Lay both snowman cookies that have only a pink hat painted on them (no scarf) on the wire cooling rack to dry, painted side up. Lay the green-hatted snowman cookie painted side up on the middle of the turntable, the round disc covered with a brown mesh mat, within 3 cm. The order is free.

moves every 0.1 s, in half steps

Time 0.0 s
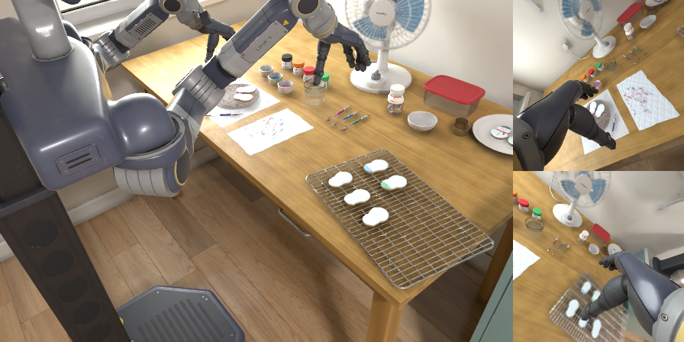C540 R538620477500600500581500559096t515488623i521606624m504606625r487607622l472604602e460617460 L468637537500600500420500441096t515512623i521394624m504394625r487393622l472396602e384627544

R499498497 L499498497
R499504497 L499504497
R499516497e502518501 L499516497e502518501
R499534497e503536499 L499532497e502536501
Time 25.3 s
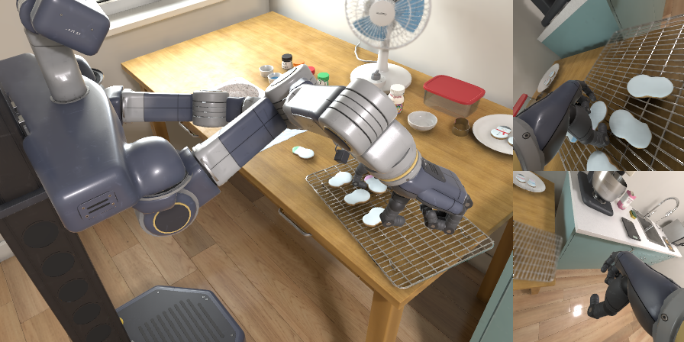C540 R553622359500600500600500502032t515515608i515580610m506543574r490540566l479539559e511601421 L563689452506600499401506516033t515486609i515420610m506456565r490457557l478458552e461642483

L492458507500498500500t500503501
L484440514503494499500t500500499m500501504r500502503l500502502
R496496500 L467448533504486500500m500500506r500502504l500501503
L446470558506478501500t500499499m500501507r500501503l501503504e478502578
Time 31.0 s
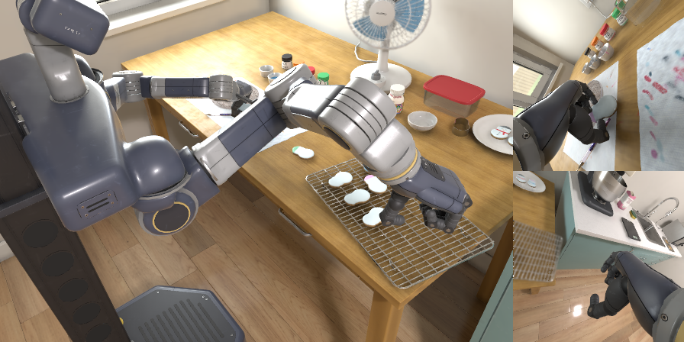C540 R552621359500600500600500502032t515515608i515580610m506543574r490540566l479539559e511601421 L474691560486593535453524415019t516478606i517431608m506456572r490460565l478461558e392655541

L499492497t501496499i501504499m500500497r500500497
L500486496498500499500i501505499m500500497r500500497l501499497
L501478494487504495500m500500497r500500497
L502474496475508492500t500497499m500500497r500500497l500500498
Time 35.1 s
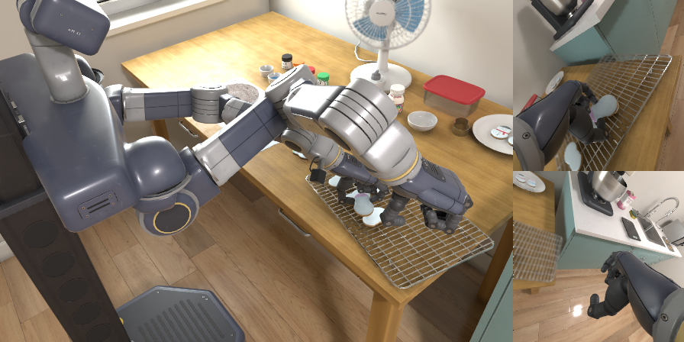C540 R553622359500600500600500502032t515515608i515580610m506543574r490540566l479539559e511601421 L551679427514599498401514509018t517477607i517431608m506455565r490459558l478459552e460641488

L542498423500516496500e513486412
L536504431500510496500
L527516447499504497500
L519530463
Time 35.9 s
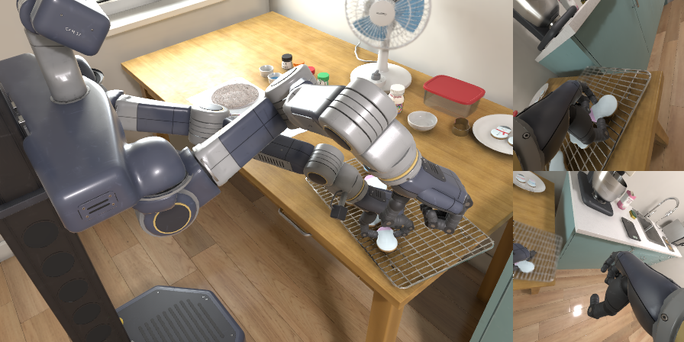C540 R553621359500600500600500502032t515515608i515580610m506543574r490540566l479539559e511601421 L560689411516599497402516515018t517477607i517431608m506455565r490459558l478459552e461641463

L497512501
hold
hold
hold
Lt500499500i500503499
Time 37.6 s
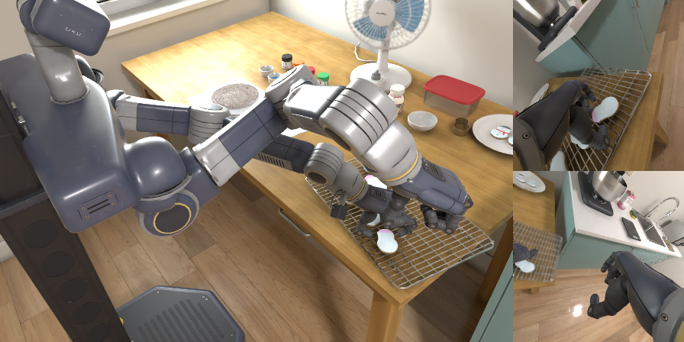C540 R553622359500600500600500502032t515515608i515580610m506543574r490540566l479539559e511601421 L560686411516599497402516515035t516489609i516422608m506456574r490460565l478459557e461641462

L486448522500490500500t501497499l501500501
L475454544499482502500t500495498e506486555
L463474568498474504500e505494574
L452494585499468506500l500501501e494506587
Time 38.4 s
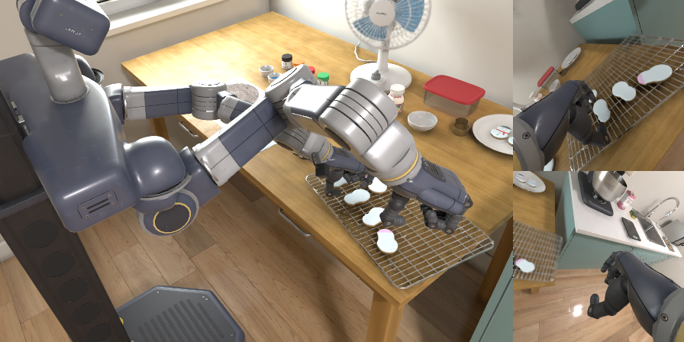C540 R553621359500600500600500502032t515515608i515580610m506543574r490540566l479539559e511601421 L543680443511599501404511474031t516485607i516421608m506456574r490460566l478460559e459641492

L448502592499466506500
L447502594498466508500e474510559
L447504594498464508500e473504556
L450504593499464506500e471508552
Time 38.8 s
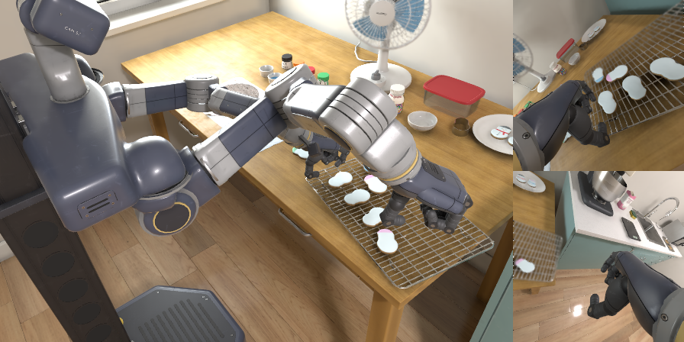C540 R552621359500600500600500502032t515515608i515580610m506543574r490540566l479539559e511601421 L531681463507600501414507450031t516485607i516421608m506456574r490460566l479461560e453644505

L451502592499466506500e470508550
L453502588498468508500e470508545
L455502583499470506500e470506541
L457502575499472506500
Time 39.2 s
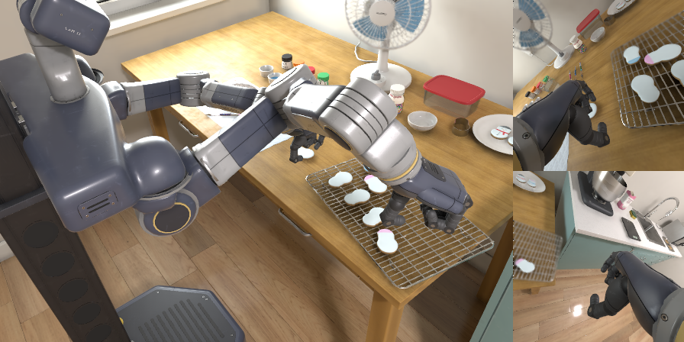C540 R553621359500600500600500502032t515515608i515580610m506543574r490540566l479539559e511601421 L521681481503600501428503431031t516485607i516421608m506456574r490460566l479461560e446645516

L462502566499476506500
L469502556498480504500
L474502547499482502500
L478502538501488503500
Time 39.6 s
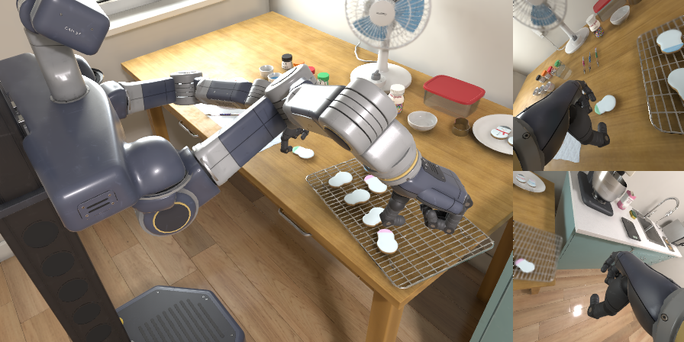C540 R552621359500600500600500502032t515515608i515580610m506543574r490540566l479539559e511601421 L515682493501600500439500421031t516485607i516421608m506456574r490460566l479461560e440648521

L482500531501494503500e485498517
L487498520e488494514
hold
L496500503
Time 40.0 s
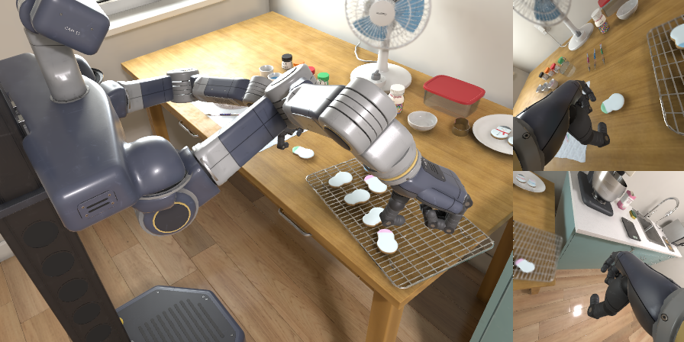C540 R552621359500600500600500502032t515515608i515580610m506543574r490540566l479539559e511601421 L513682496500600500440500420031t516485607i516421608m506456574r490460566l479461560e438647524

hold
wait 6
L508516506500504500500
L520532513500506500500
L526538515498506499500
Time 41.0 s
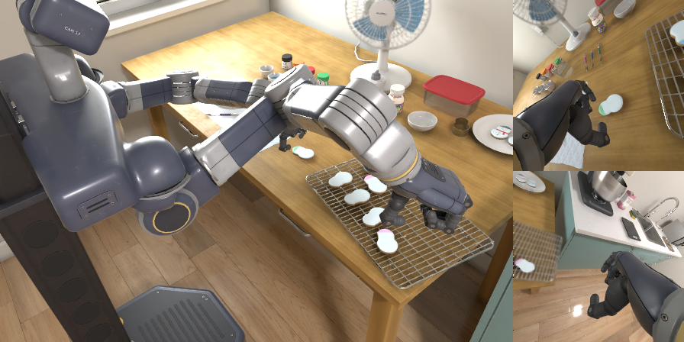C540 R552621359500600500600500502032t515515608i515580610m506543574r490540566l479539559e511601421 L515686498499600500438500422031t516485607i516421608m506456574r490460566l479461560e437649524

L526538511499506497500
L514534507501504498500
L504526502
L497518501
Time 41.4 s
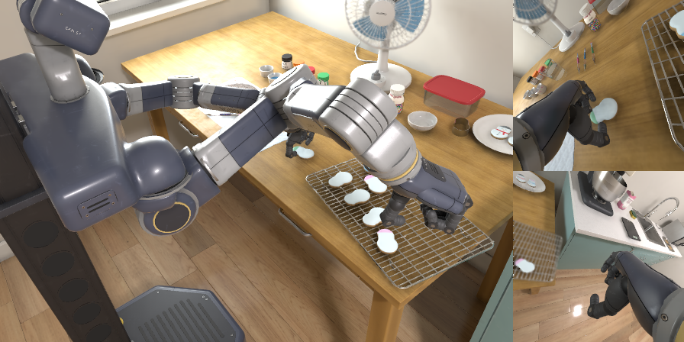C540 R553621359500600500600500502032t515515608i515580610m506543574r490540566l479539559e511601421 L519693499500600500436500423031t516485607i516421608m506456574r490460566l479461560e437652523

L496514500
hold
L498502499
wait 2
Lt501495499i501505500
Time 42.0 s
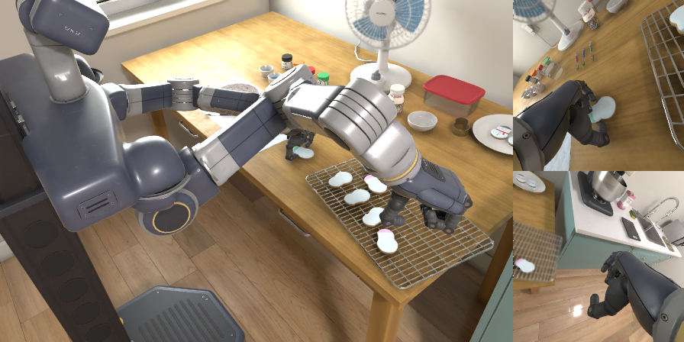C540 R552621359500600500600500502032t515515608i515580610m506543574r490540566l479539559e511601421 L519695499500600500436500423030t516484607i516422607m506456574r490460566l479461560e437653523

hold
hold
Lt500497500i500504501
Li500504501
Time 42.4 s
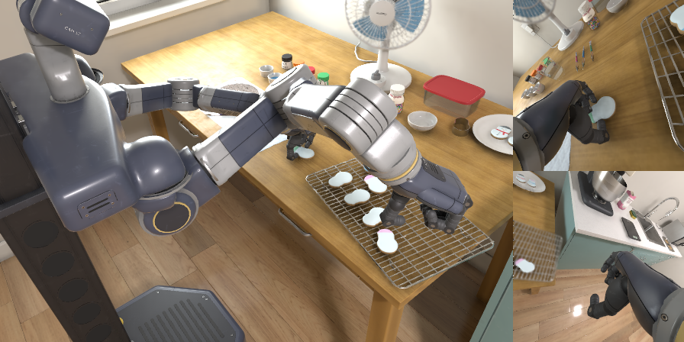C540 R553621359500600500600500502032t515515608i515580610m506543574r490540566l479539559e511601421 L519695499500600500436500423023t516479606i517426607m506456574r490460566l479461560e437653523

Lt500498500i500504500
Lt501498500i501505500
Lt500499500i500500501
Li500501500r500500499
Lt500497499i500503499m500500497r500500497l500500498
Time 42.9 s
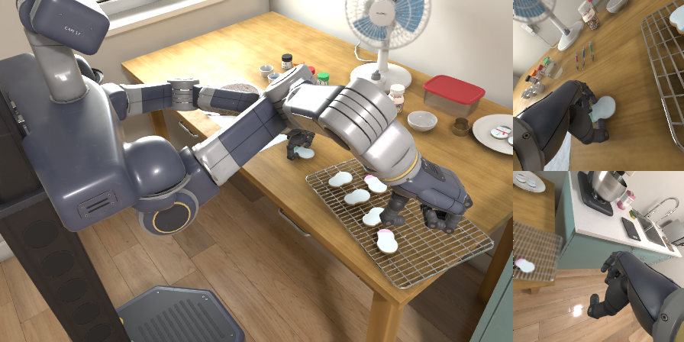C540 R552621359500600500600500502032t515515608i515580610m506543574r490540566l479539559e511601421 L519695499500600500436500423020t516478606i517430607m506456574r490460566l479461559e437653523

L497498501l501500497
L497490501t501496499i501504499m500500497r500500497
L497480501t500497500m500500497r500500497l501499497e505484503
L498470499t500498500i500502500m500500497r500500497
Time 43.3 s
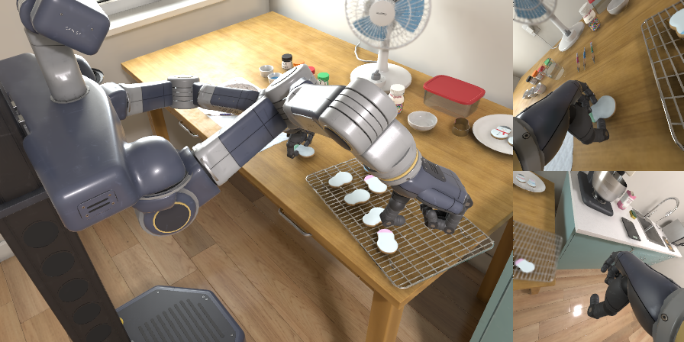C540 R553621359500600500600500502032t515515608i515580610m506543574r490540566l479539559e511601421 L519692499500600500436500423019t517477607i517430607m506456570r490460562l479461556e437652523

L497462501m500500497r500499498l500499498
L498458499t500498499
L498458499r500499499
L497462501
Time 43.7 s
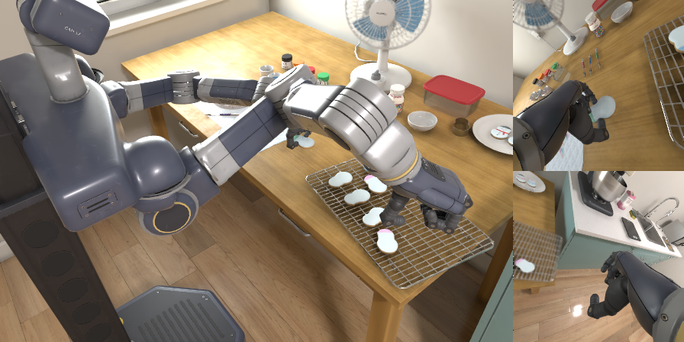C540 R552621359500600500600500502032t515515608i515580610m506543574r490540566l479539559e511601421 L519684499500600500436500423019t517477607i517430608m506456567r490459560l479460554e438648523

L497472501
hold
hold
hold
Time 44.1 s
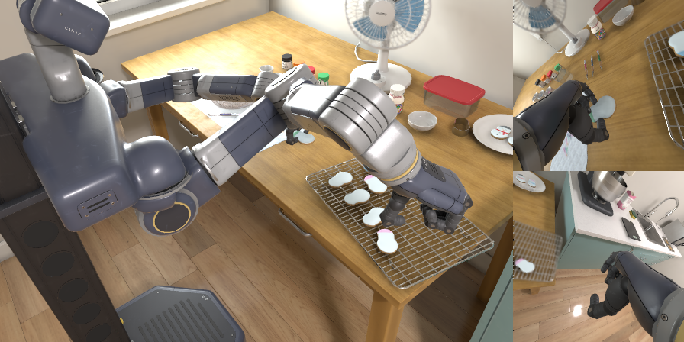C540 R553621359500600500600500502032t515515608i515580610m506543574r490540566l479539559e511601421 L519682499500600500436500423019t517477607i517430608m506456567r490459560l479460554e439646524

L487498520
L475496541e469498529
L462496557500498500500e455498540
L455496569
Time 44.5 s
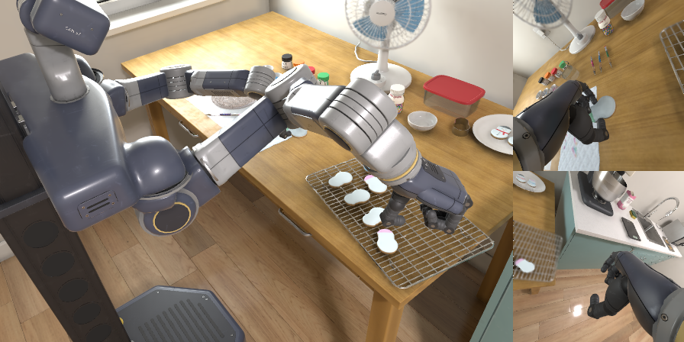C540 R552621359500600500600500502032t515515608i515580610m506543574r490540566l479539559e511601421 L513681509500600501436500423019t517477607i517430608m506456567r490459560l479460554e433646529

L448498579500496500500
L445498586
L443496590500496500500e422506539
L443496590e422502534
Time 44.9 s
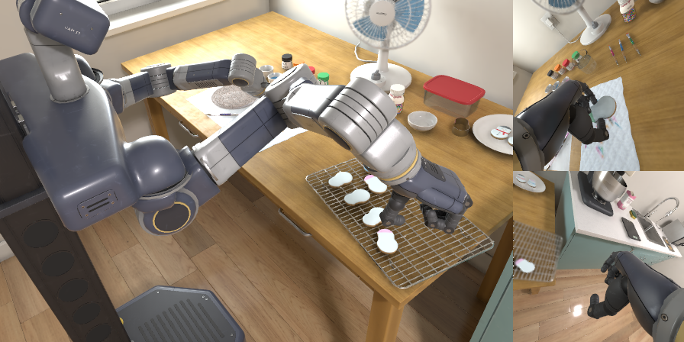C540 R552621359500600500600500502032t515515608i515580610m506543574r490540566l479539559e511601421 L501681527500600500438500421019t517477607i517430608m506456567r490459560l479460554e417649537

L443496590500496500500e423504528
L443496590e426506521
L443496590500496500500e426504516
L444498588e432506510
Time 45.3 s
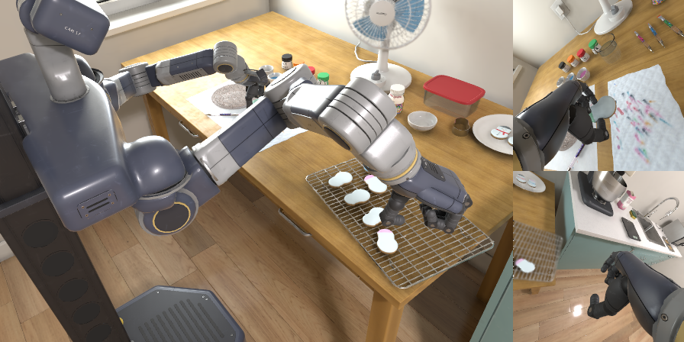C540 R552621359500600500600500502032t515515608i515580610m506543574r490540566l479539559e511601421 L488680547500600500440500420019t517477607i517430608m506456567r490459560l479460554e400650542

L445498589500496500500e436504507
L444496588e439500505
L445494586500496500500i501503499e445500501
L446496583e451498499
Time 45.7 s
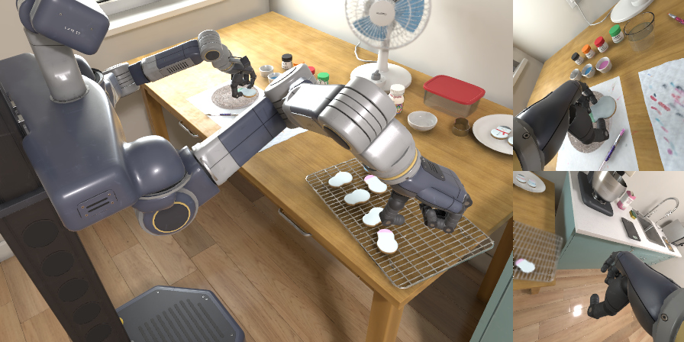C540 R552621359500600500600500502032t515515608i515580610m506543574r490540566l479539559e511601421 L476680566500600500442500418019t517477607i517430608m506456567r490459560l479460554e386650543

L452500576501498498500
L459504567503498499500t500497499r500499500
L466516552502498501500t500496499i500504499m500500499r500499499l500500499
L474526538500498500500i500505499m500500498r500499498l500499499
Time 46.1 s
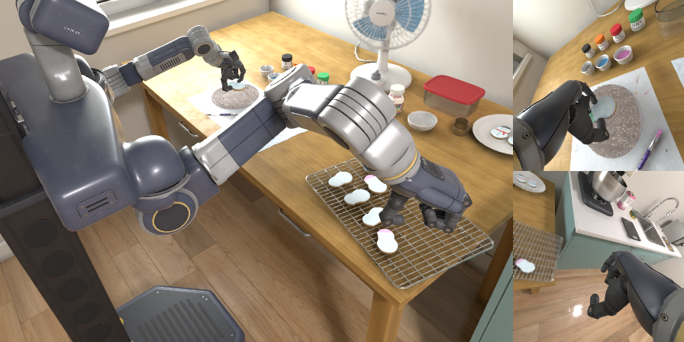C540 R552621359500600500600500502032t515515608i515580610m506543574r490540566l479539559e511601421 L468682580500600500444500417019t517477607i517430608m506456567r490459560l479460554e379651542

L484534523i500504499
L493536510t500497499e494514495
L496530503m500500501r500500501
L499520497
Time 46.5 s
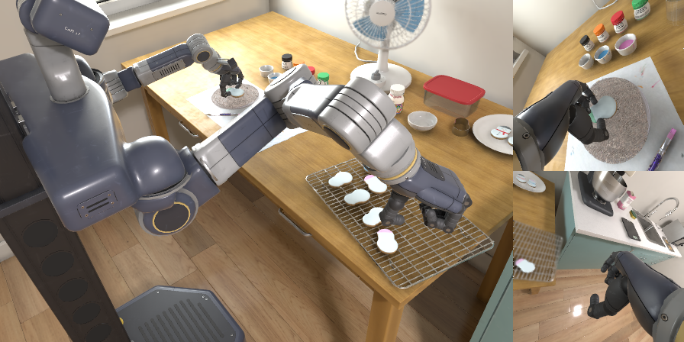C540 R552621359500600500600500502032t515515608i515580610m506543574r490540566l479539559e511601421 L466689582500600500444500417019t517477607i517431608m506456566r490458559l478459553e376655541

L499510497l500501501
hold
hold
Lt500498499i500502499
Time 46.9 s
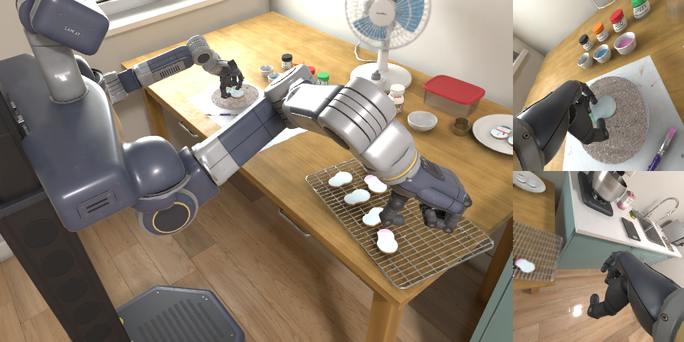C540 R552621359500600500600500502032t515515608i515580610m506543574r490540566l479539559e511601421 L466690582500600500444500417018t516477607i517430608m506456567r490458560l478460554e376655540

Lt500499500i500501500
Lt500501500i500499500
Lt500503500i500498500
Lt500504501i500497500
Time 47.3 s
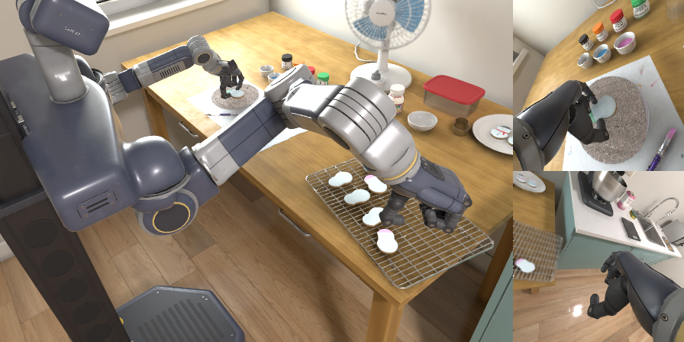C540 R552621359500600500600500502032t515515608i515580610m506543574r490540566l479539559e511601421 L466690582500600500444500417021t516479606i517428608m506456567r490458560l478460554e376655540

Lt499505500i499496500
Lt499507502i499493501m500500503r500500502l500500502
Lt499505501m500500505r500502503l500500503
Lm500500506r500502504
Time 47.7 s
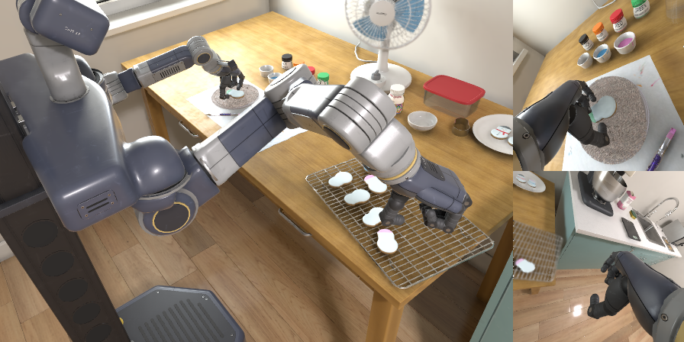C540 R552621359500600500600500502032t515515608i515580610m506543574r490540566l479539559e511601421 L466690582500600500444500417031t515485608i516422609m506456570r490459562l478460556e376656540

hold
L499496497m500500503r500500502l500500502
L499484497r500500502
L498470499
